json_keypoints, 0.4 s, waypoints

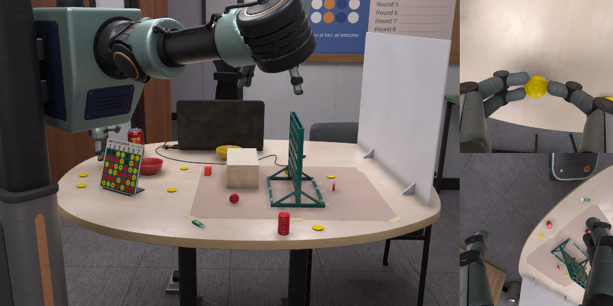R 304 -364 432, 0 0 -100, 0 100 0, 126, tips 0 -75 146, 12 74 147, -12 74 147. L 448 576 31, 9 -3 -100, -74 -67 -5, 23, tips 0 21 130, 12 -17 130, -12 -20 131. Base. Camera -482 -1002 570, 69 67 -28, 69 -72 0
{"right": {"points": [304.6, -364.3, 551.7, 304.4, -437.3, 431.7, 304.3, -291.2, 431.7], "thumb": [0.0, -74.9, 145.6], "index": [11.5, 73.6, 146.7], "middle": [-11.5, 73.6, 146.7]}, "left": {"points": [436.9, 579.5, 150.1, 432.0, 561.4, 29.7, 463.6, 590.2, 31.7], "thumb": [0.0, 21.4, 129.5], "index": [11.5, -16.6, 129.9], "middle": [-11.5, -20.3, 130.8]}, "base": [0.0, 0.0, 0.000]}

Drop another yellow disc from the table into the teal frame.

{"right": {"points": [304.8, -365.0, 551.1, 304.6, -438.1, 431.2, 304.5, -292.0, 431.1]}, "left": {"points": [450.4, 532.9, 177.8, 471.5, 505.8, 62.0, 491.9, 524.2, 64.7], "thumb": [0.0, 15.6, 127.3], "index": [11.5, -14.3, 128.9], "middle": [-11.5, -14.2, 128.8]}, "base": [0.0, 0.0, -0.001]}
